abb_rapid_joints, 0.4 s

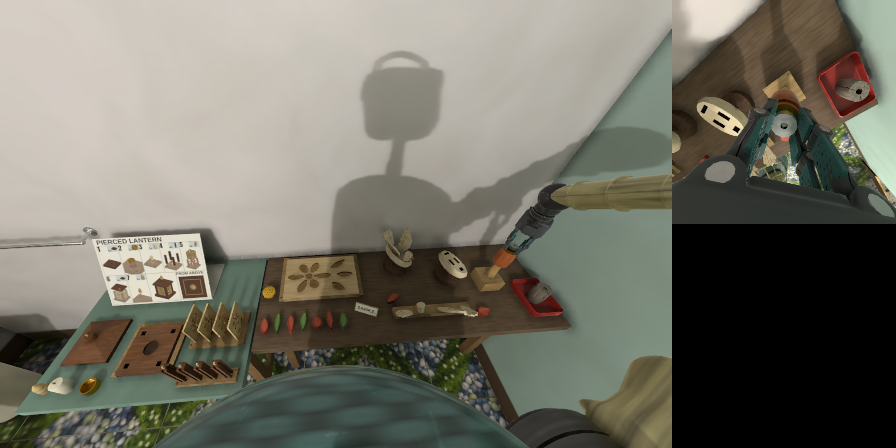R joints 142 61 -3 87 -57 -49 -133, 636 -753 260, 2 1 -100, -79 -61 -2, 27. Torso joints 844. Camera 132 -21 918, 72 -6 -69, -9 -100 -1
MoveAbsJ [141.9,60.8,-3.5,87.0,-57.1,-49.5,-133.1], vmax, fine, tool0;
g_MoveTo 27.4;
Set_torso [844.0];

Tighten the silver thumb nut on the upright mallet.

MoveAbsJ [140.3,52.6,-11.0,87.8,-44.8,-42.5,-87.6], vmax, fine, tool0;
g_MoveTo 16.9;
